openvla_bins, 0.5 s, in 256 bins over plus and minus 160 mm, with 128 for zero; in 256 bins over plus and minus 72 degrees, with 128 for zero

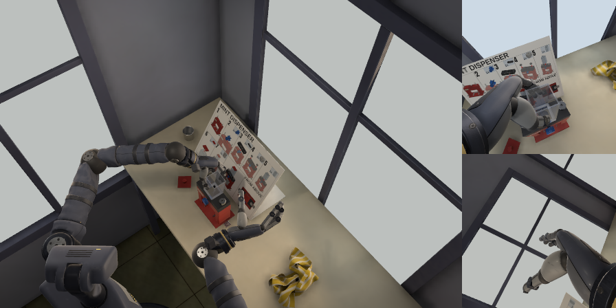R 85 132 1260, 31 -90 30, 95 27 -17, 96, tips 15 -12 123, 21 106 124, 4 106 125, -13 107 122, -28 104 102. L -62 107 1659, 19 79 58, -82 45 -35, 50, tips 15 -14 125, 23 -79 125, 5 -79 125, -10 -43 56, -22 -42 51. Base. Camera 1686, 0 -54 -84

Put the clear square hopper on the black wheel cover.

128 128 128 128 128 128 255 128 128 128 128 128 128 128 128 128 128 128 128 128 128 128 123 128 132 126 131 123 94 128 128 128 128 128 128 128 128 128 128 128 128 128 128 128 128 128 128
